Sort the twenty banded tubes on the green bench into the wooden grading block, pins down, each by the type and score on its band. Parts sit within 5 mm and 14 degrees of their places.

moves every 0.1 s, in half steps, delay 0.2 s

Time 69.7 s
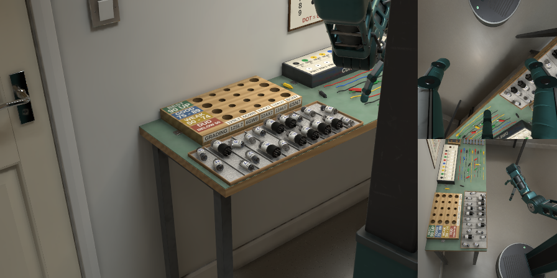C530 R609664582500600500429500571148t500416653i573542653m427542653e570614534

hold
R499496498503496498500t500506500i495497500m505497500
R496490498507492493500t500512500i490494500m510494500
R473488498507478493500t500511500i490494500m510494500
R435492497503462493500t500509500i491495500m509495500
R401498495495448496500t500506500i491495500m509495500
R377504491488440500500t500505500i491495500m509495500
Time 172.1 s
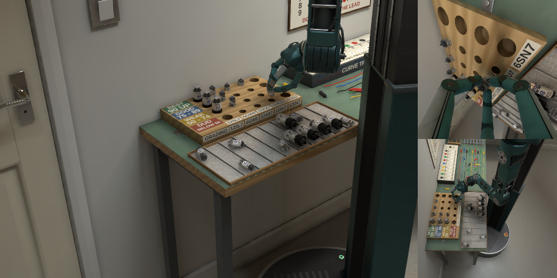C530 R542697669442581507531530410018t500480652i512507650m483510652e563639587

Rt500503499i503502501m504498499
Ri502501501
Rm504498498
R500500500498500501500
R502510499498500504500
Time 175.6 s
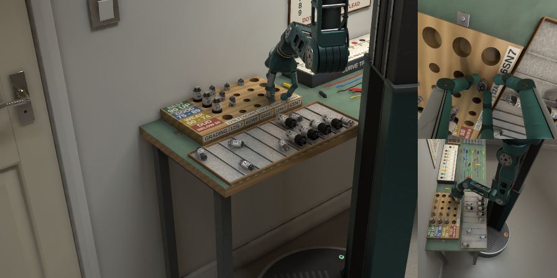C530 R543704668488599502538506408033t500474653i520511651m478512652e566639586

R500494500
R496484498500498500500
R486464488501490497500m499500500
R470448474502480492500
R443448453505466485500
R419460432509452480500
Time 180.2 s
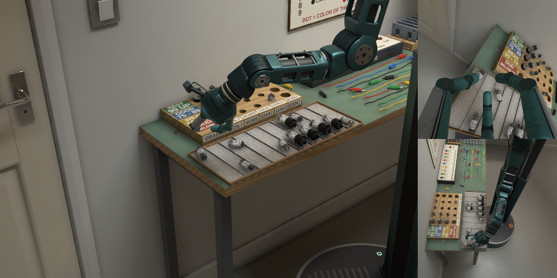C530 R488686591466574557577486563036t500474653i523513652m477513652e583637591

hold
R503516501t500504500i497498500m503498500
R503534501t500504499i496498499m503498499
R503548501t500502500i498499500m501499500
R500552500t500502499i498499499m501499499
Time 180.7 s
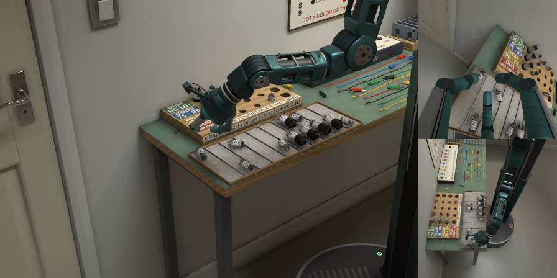C530 R488687591466575557577486563035t500474653i522513653m478513652e583637591

R500550500t500505498i495497498m505497498
R500542500t500501500i499500500m500500501
R503524501t500502499i497498499m503498499
Rt500498501i502501501m499501501
Rt500498501i502501501
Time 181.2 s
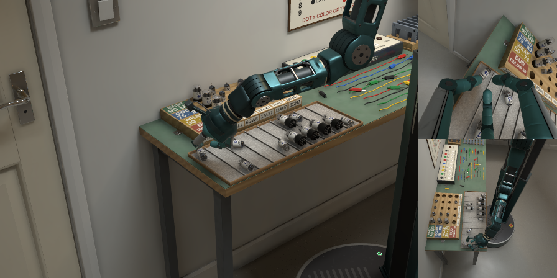C530 R488700591466574558577486563024t500480651i517510651m482510651e581637590

hold
R498504501
R494518506
R490530511497500499500
R489536516
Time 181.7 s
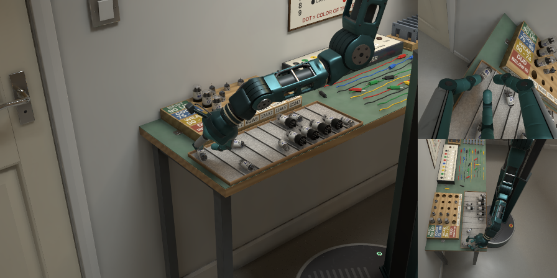C530 R489701591466575557577486563027t500478652i519511652m481511652e581637590

R489536516
R492530514
R494522509500498500500
hold
R501504502
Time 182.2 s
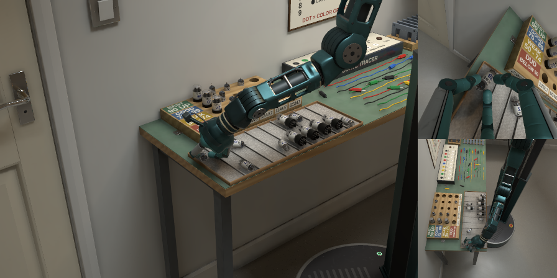C530 R486710595467575557577487563027t500478652i519511652m481511652e576636590

hold
Rt500498501
Rt500501501i498499501m501499501
R501506502t500504501i496498501m503498501
R501508502i496497500m504498500
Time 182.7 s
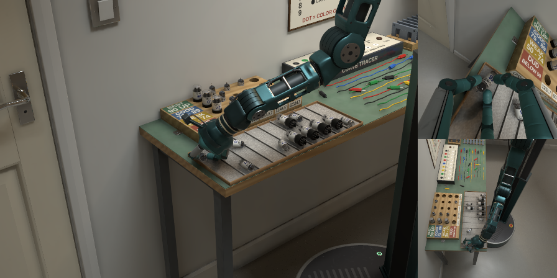C530 R485711595466575556576487564027t500479652i519511652m481511652e575635590

Rt500501500i498499499m502499499
R505510504t500503498i495497497m505497497
Rt500504497i494496496m507496496
R506508506t500505498m507496497
R506500506
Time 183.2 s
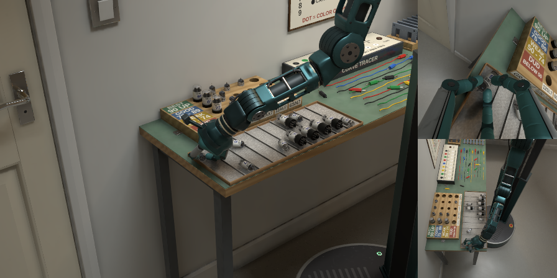C530 R485711595465575556576488564019t500482652i513508651m483510652e575635590

R507488507499502498500i499499500
R510460517492510502500
R518438533481520507500t500503499i502501501m504498498
R529440555467530511500t500502499i502501501
R539454572456540515500t500503499
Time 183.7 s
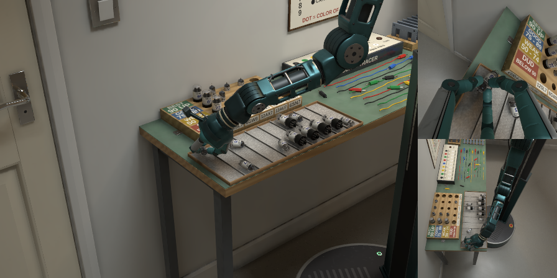C530 R486706598467577554579491560015t500482652i509505649m484510652e578636591

R543468582450544519500i500500501m505497498
R544478583450546519500t500504499i499499500
R543484582452546517500t500505498i498499499m506496498
R543486579452546517500t500506498i498499499
R543488579452546517500t500505499
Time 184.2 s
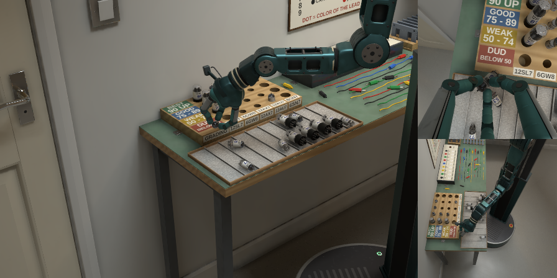C530 R497696617471591529594523524016t500482652i510506650m483510652e594639597

R545488578452546517500t500504499i500500501m505497498
R544490576452546517500t500504498i500500501m506496497
R544492576451546516500i501500500m505496497
R543496574451546516500t500503498i501501500m505497498
R541500571454544516500
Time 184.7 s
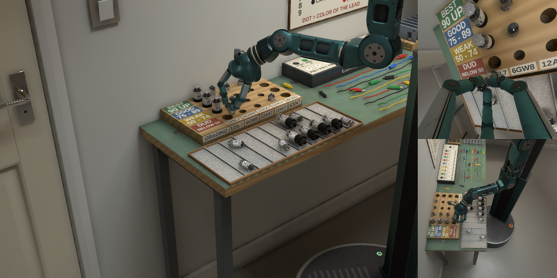C530 R507693635463593502590536475015t500483653i509505650m483510653e601639596

R533512557462536514500
R524520539475524508500t500503499m504497498
R512518520488512503500
R504512507
hold
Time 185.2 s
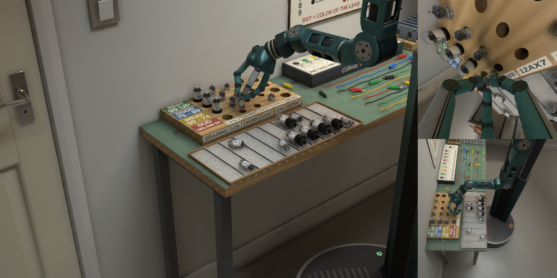C530 R516695651448584482569528433016t500482652i510506650m483510653e598639598

hold
hold
R503508501501502506500
R504516502502504511500
R505518501
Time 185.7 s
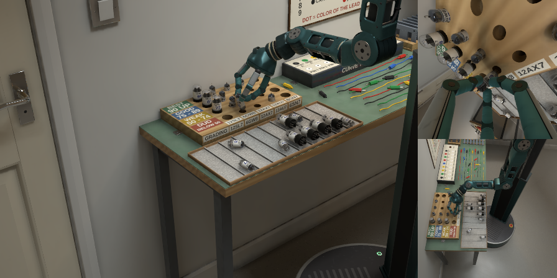C530 R516696652448583482568528432016t500482652i510506650m483510652e598639599

R500512500
R497506499501500502500
R495504499
R497506499
R500506500501500497500
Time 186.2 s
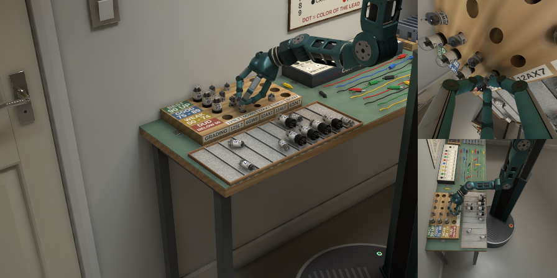C530 R517699652444581484565532431016t500482652i510506650m483510652e598639598

R504510502504500491500
R503512501506500482500
R501512502508500479500
R503510501506500480500
R511508503503500486500
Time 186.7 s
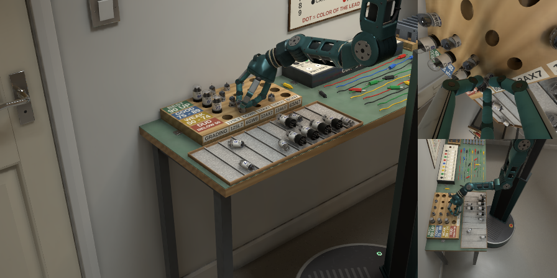C530 R517702652451586486568528432016t500482652i511506650m483510652e598639599

R516504504
R514500503
hold
hold
hold
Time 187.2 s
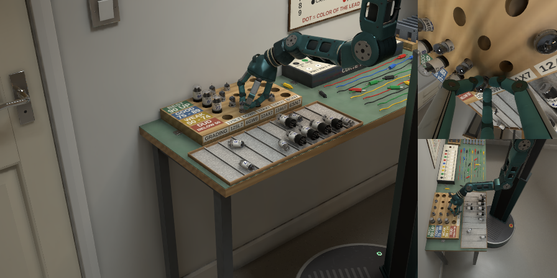C530 R520703653458590488570524433015t500483652i511506650m484509652e598639599

Rt500502499m501499499
Rt500499500m500500501
Ri501501500m499500500
Rt500498500i502501500m499501500
Rt500498500i503502500m498501499
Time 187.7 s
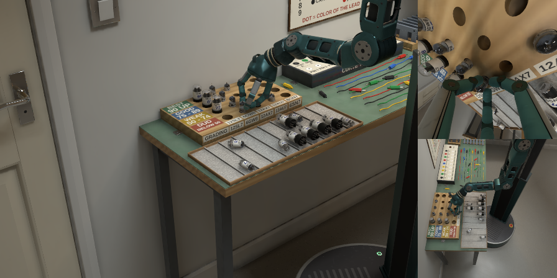C530 R520703653458590488570524433017t500482652i511506650m483510653e598639599

Rt500496500i505503501m497502500
Rt500494500i508505501m495503500
Ri508504501
Ri506503501m498501500
hold
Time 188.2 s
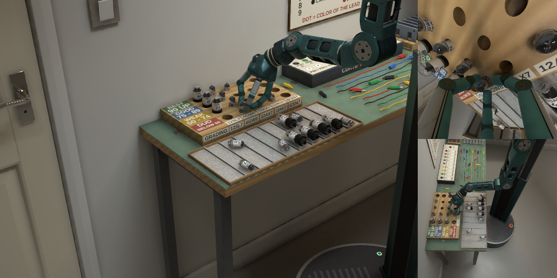C530 R520703653458590488570524433026t500477652i516509651m480511652e598639599

R500496500
R500490500
R499474491506494499500
R495454477514484496500
R492452453524470493500
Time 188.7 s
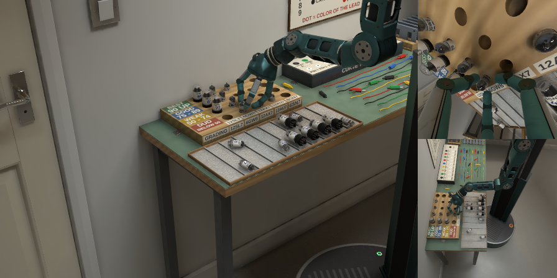C530 R520701653458590489570524433034t500474652i521512652m478513652e598639598

R492466432533456489500
R491484419538448486500
R490494415543444486500
R490500415543444486500
R493504415541444487500
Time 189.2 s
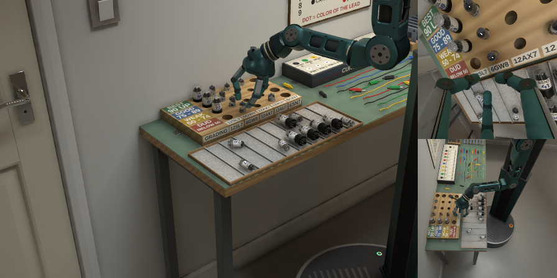C530 R518693637469595502591531471034t500474652i522512652m478513652e605639592

R495506414541444487500
R494506413541446487500
R494508410541446487500
R496508409540444485500
R500510408540444485500
